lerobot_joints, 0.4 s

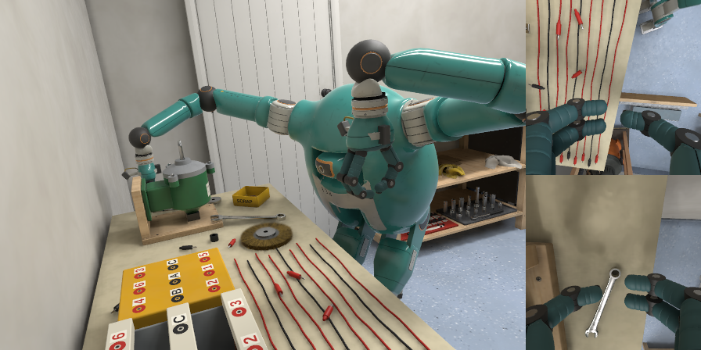R joints 122 109 -114 88 106 -72 114, 433 -580 837, -1 -1 -100, -43 -90 1, 23, tips 0 -20 130, 12 20 130, -12 19 131. L joints 116 86 -60 109 -70 105 -149, 456 280 1018, 0 0 -100, -92 38 0, 14, tips 0 16 130, 12 -15 131, -12 -15 131. Torso joints 377. Base. Camera 1054 606 1282, -67 -68 -29, -68 72 -12
{"right_j1.pos": 121.8, "right_j2.pos": 108.9, "right_j3.pos": -113.6, "right_j4.pos": 87.7, "right_j5.pos": 106.3, "right_j6.pos": -72.3, "right_j7.pos": 114.1, "right_grip.pos": 18, "right_thumb_x.pos": 0.0, "right_thumb_y.pos": -20.4, "right_thumb_z.pos": 129.8, "right_index_x.pos": 11.5, "right_index_y.pos": 19.7, "right_index_z.pos": 130.4, "right_middle_x.pos": -11.5, "right_middle_y.pos": 19.1, "right_middle_z.pos": 130.7, "left_j1.pos": 115.5, "left_j2.pos": 86.5, "left_j3.pos": -60.4, "left_j4.pos": 109.1, "left_j5.pos": -69.8, "left_j6.pos": 105.2, "left_j7.pos": -148.9, "left_grip.pos": 11, "left_thumb_x.pos": 0.0, "left_thumb_y.pos": 16.0, "left_thumb_z.pos": 129.8, "left_index_x.pos": 11.5, "left_index_y.pos": -14.5, "left_index_z.pos": 130.8, "left_middle_x.pos": -11.5, "left_middle_y.pos": -15.0, "left_middle_z.pos": 130.9, "t1.pos": 377.4, "forward.pos": 0.0, "left.pos": 0.0, "turn_left.pos": 0.0}

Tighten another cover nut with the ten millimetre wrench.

{"right_j1.pos": 121.3, "right_j2.pos": 102.7, "right_j3.pos": -111.8, "right_j4.pos": 87.9, "right_j5.pos": 107.0, "right_j6.pos": -71.7, "right_j7.pos": 117.1, "right_grip.pos": 18, "right_thumb_x.pos": 0.0, "right_thumb_y.pos": -20.9, "right_thumb_z.pos": 129.4, "right_index_x.pos": 11.5, "right_index_y.pos": 19.6, "right_index_z.pos": 130.5, "right_middle_x.pos": -11.5, "right_middle_y.pos": 19.0, "right_middle_z.pos": 130.7, "left_j1.pos": 115.5, "left_j2.pos": 86.4, "left_j3.pos": -60.4, "left_j4.pos": 109.0, "left_j5.pos": -69.8, "left_j6.pos": 105.3, "left_j7.pos": -148.8, "left_grip.pos": 11, "left_thumb_x.pos": 0.0, "left_thumb_y.pos": 15.5, "left_thumb_z.pos": 129.4, "left_index_x.pos": 11.5, "left_index_y.pos": -14.9, "left_index_z.pos": 130.9, "left_middle_x.pos": -11.5, "left_middle_y.pos": -14.7, "left_middle_z.pos": 130.7, "t1.pos": 377.4, "forward.pos": -3.3, "left.pos": -15.6, "turn_left.pos": -3.1}
